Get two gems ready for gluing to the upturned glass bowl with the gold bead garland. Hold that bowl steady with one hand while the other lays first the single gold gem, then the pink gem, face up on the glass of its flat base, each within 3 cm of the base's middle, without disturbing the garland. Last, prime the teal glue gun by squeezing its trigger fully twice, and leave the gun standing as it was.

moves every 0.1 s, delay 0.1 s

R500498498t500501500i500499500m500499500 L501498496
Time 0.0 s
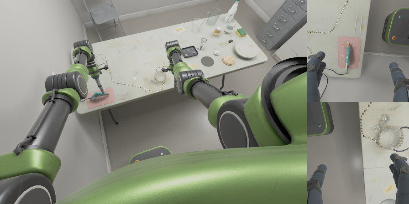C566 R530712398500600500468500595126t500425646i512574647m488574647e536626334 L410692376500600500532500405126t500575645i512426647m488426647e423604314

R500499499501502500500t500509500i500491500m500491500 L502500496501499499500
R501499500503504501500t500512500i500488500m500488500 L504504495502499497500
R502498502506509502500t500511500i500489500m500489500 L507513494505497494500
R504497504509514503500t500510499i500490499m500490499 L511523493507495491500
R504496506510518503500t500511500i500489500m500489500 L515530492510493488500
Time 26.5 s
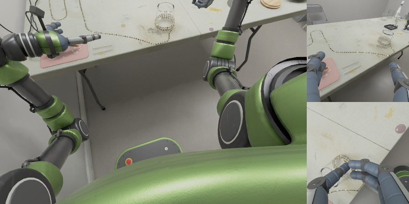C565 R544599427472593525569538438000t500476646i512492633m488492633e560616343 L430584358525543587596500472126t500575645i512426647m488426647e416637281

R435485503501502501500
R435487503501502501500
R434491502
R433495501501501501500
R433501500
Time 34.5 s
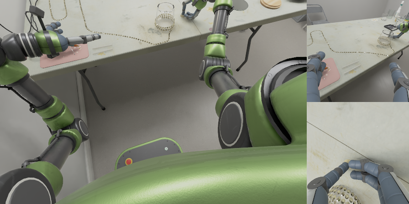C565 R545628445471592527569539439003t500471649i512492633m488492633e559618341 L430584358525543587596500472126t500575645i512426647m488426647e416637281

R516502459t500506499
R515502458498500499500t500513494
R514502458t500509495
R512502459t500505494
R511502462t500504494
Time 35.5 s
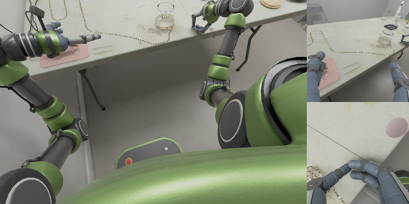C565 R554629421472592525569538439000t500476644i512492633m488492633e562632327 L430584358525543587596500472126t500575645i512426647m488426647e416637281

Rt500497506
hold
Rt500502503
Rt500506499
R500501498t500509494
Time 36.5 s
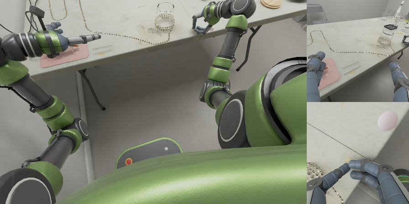C565 R554628417472593525569538439000t500476641i512492633m488492633e563633325 L430584358525543587596500472126t500575645i512426647m488426647e416637281

hold
R500500498
Rt500500501
Rt500500502
hold
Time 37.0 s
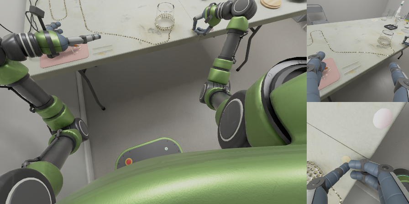C565 R555628416471593525569538439000t500476645i512492633m488492633e563634324 L430584358525543587596500472126t500575645i512426647m488426647e416637281

Rt500501501
Rt500503500
R500499499t500504499
R500497499t500504498
R500496501t500504496
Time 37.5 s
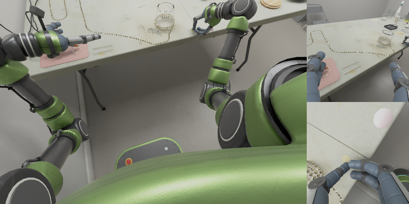C565 R555628416471592525569538439000t500477646i512492633m488492633e563634324 L430584358525543587596500472126t500575645i512426647m488426647e416637281

R499495504t500502496
R498496506t500498500
R498497507t500497502
R498500506
R499502503
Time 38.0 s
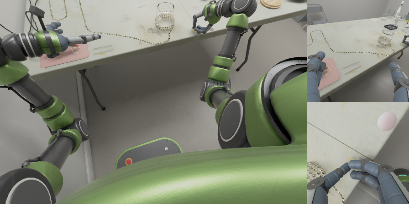C565 R554627418472593525569538439000t500477645i512492633m488492633e563632326 L430584358525543587596500472126t500575645i512426647m488426647e416637281

Rt500499501
R500501500
hold
hold
hold
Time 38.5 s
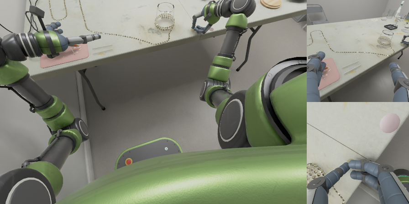C565 R554628419472593525569538439000t500476646i512492633m488492633e563632326 L430584358525543587596500472126t500575645i512426647m488426647e416637281

hold
hold
R499499498
hold
hold
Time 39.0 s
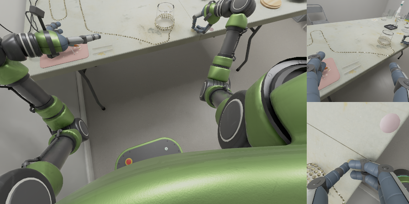C565 R554628419472593525569538439000t500476646i512492633m488492633e563632326 L430584358525543587596500472126t500575645i512426647m488426647e416637281

R499499499
hold
hold
hold
R500500499
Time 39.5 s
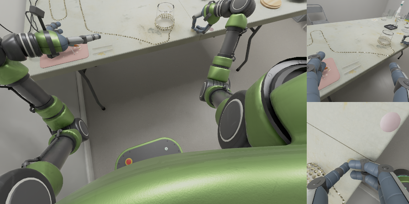C565 R554628419472593525569538439000t500476646i512492633m488492633e563632326 L430584358525543587596500472126t500575645i512426647m488426647e416637281

hold
R500501499
R500501499
R500501497
R501501495
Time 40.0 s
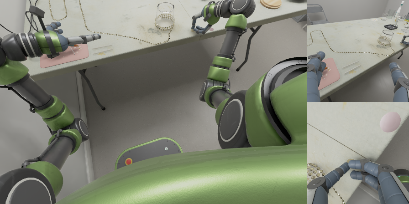C565 R554628419471593525569538439000t500476646i512492633m488492633e563633326 L430584358525543587596500472126t500575645i512426647m488426647e416637281

R502501492
R502502490t500501499
R503501489
R503501489t500502499
R503500491
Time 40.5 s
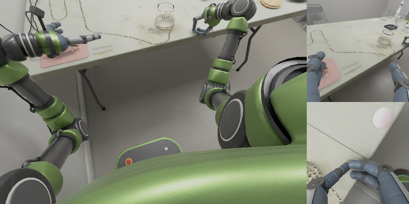C565 R555629415472592525569538439000t500476645i512492633m488492633e563635324 L430584358525543587596500472126t500575645i512426647m488426647e416637281

R502500493
R501500495t500501501
hold
Rt500500502
hold
